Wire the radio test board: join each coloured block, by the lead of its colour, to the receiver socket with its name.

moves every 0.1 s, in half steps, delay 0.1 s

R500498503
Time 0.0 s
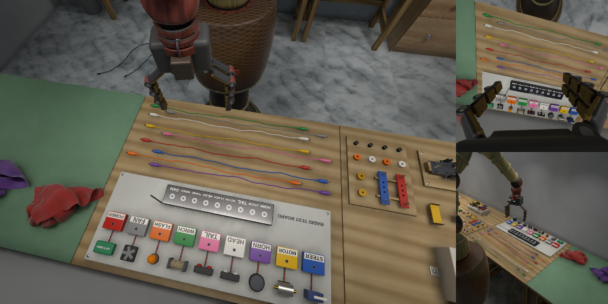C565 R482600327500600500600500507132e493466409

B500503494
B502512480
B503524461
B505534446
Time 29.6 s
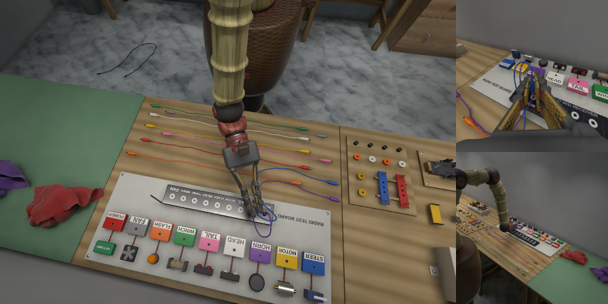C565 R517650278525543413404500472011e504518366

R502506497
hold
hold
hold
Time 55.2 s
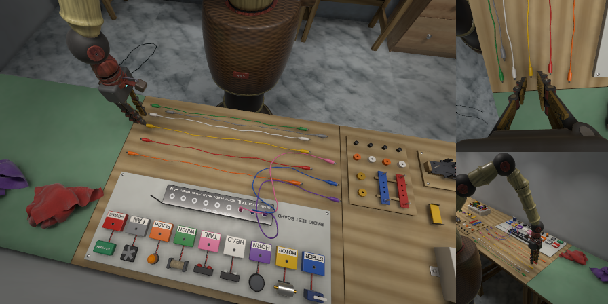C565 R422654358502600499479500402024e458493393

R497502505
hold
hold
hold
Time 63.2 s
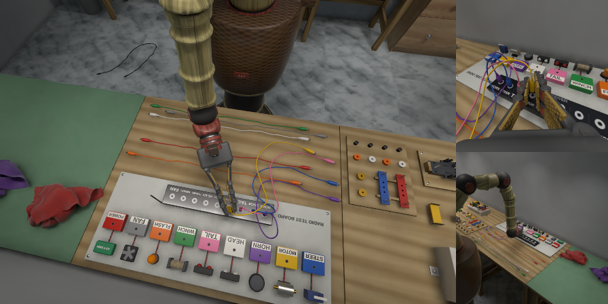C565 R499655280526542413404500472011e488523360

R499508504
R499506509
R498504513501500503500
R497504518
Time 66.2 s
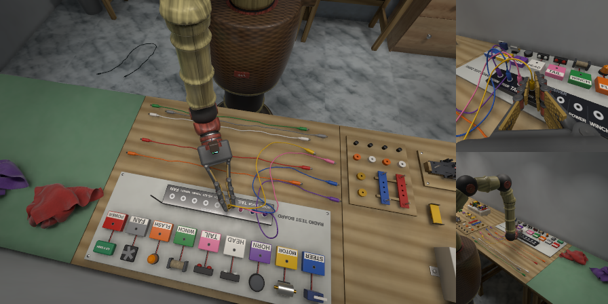C565 R499658283525540412404497471011e486527359

Re502486489
hold
hold
hold
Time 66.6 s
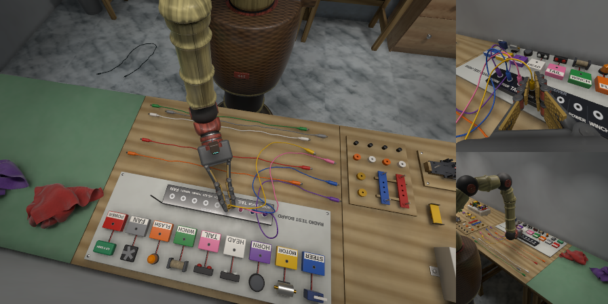C565 R499657283524542413404497472011e486525358

R499496504500500500510
R498498503500500500507
hold
hold
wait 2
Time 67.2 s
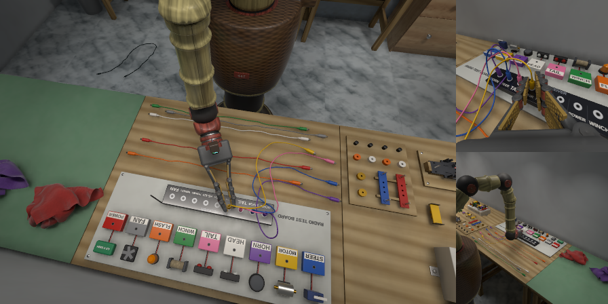C565 R499658284524542413404497472017e486525358

R502496501
hold
hold
hold
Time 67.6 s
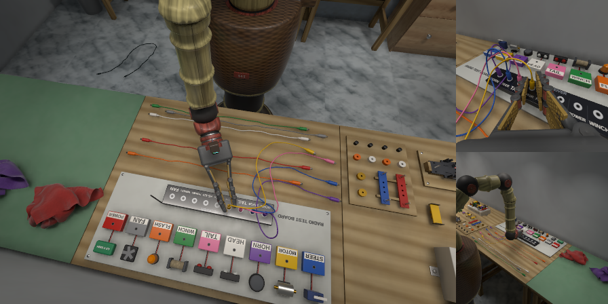C565 R499658283524542413404497472018e486525358

R498490511502500497500
R494484520502500494500
R489472536502500497500
R485462553503500499506
R482444568506500502500
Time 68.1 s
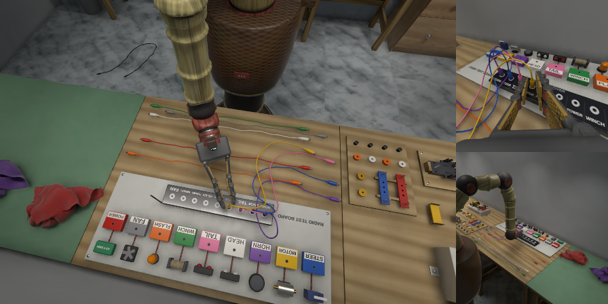C565 R498655287525543413404500472018e485522361

R478436577512498504500
R469432576520492506500
R459436569526482508500
R446450557531472512500
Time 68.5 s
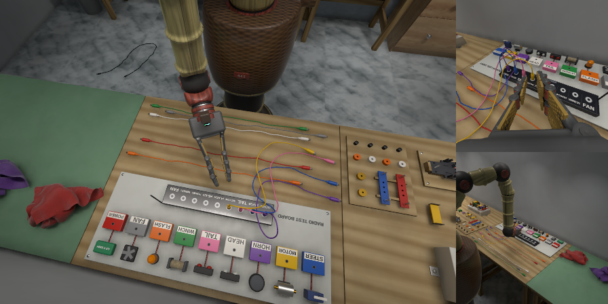C565 R493644301525550417404500470024e481506372

R435466545534462514500
R427480535535456517500
R425490528534454521500
R422494524532454524500
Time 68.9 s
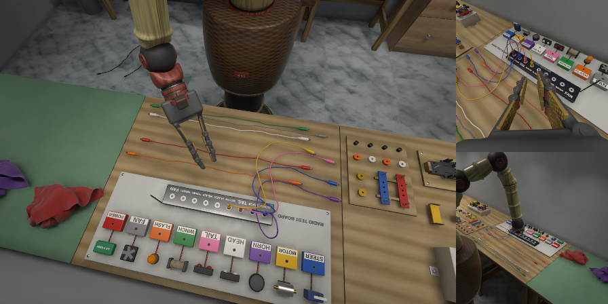C565 R482636311537569437414500449024e475490384

R414498526530452528500
R405502529530450530500
R392512533528454534500
R386518531525460534500
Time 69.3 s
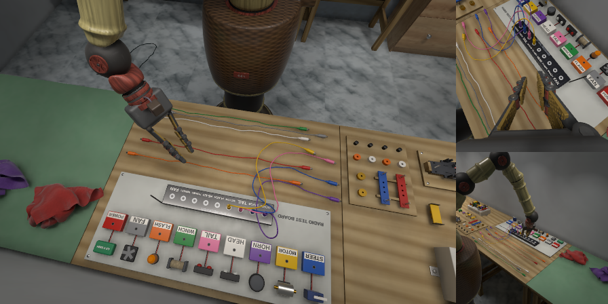C565 R465637316540585466435500424024e471488384

R384524531521464534500
R382528533518468534500
R382532533515470535500
R384532531513472534500
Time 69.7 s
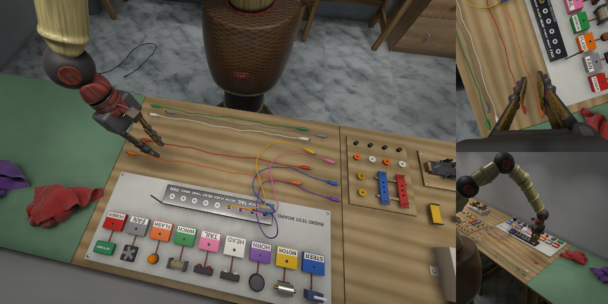C565 R442641322526596488456500410024e466493382

R390534529511474530500
R396538528508476527500
R413538525507482522500
R431536518503486517500
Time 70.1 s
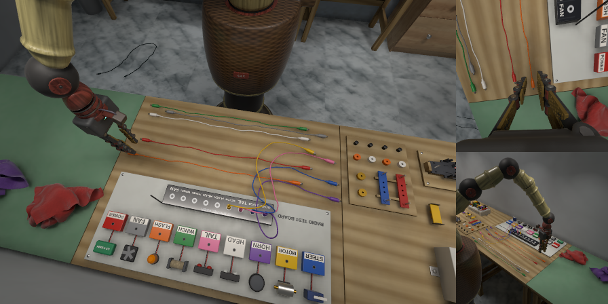C565 R420649328508600498473500404024e459500381

R453528511502490511500
R470518508
R487508505
hold
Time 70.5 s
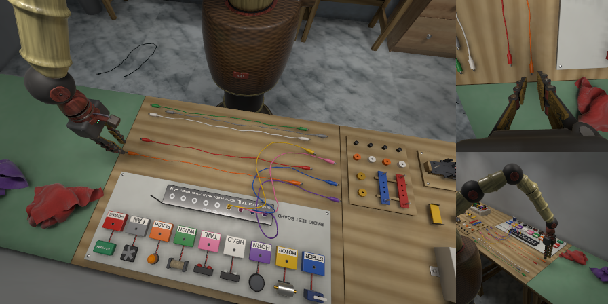C565 R409655331501600500480500402024e455505380

hold
hold
hold
hold
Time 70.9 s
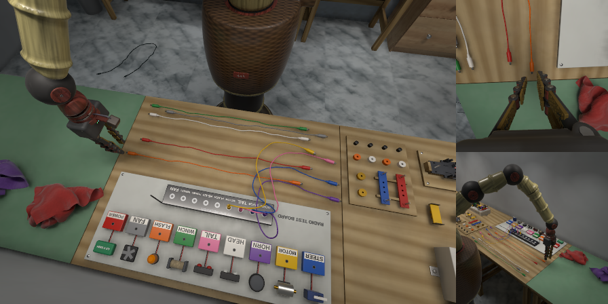C565 R408656331500600500480500402024e454506380

R503496499
hold
R504496501
hold
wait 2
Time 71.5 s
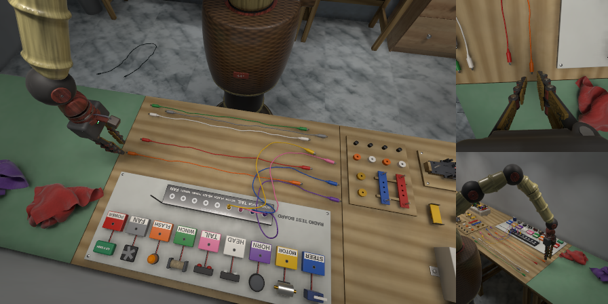C565 R408656331500600500480500402024e454506380

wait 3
R516508499500500500496
R532522496
R548540494
R547546491
R534544497
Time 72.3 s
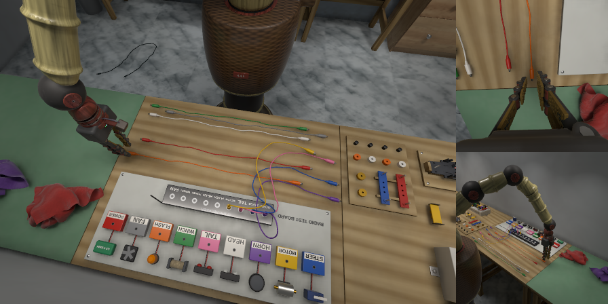C565 R413660329500600500480500402021e456507378

R516532499
R503516502
hold
hold
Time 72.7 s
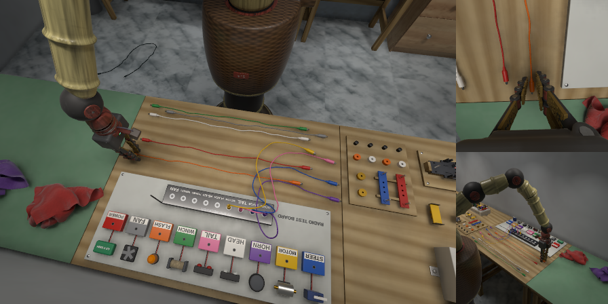C565 R417667329500600500480500402020e456512375

R502500501500500500480
hold
hold
hold
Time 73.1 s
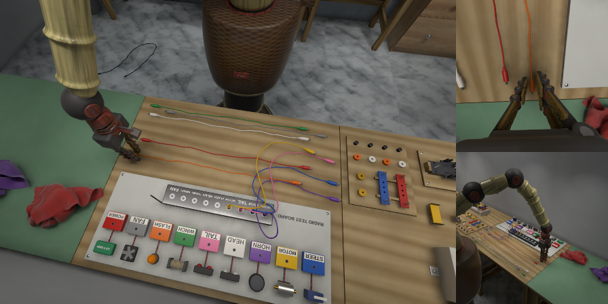C565 R417667329500600500480500402019e456512375

hold
hold
hold
hold
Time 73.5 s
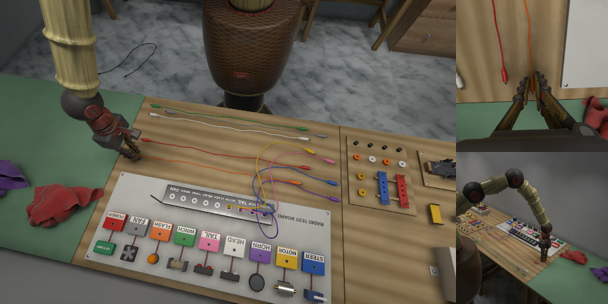C565 R417668328500600500480500402011e456512375

hold
hold
R505484503
R509470501
R520446492499504494500
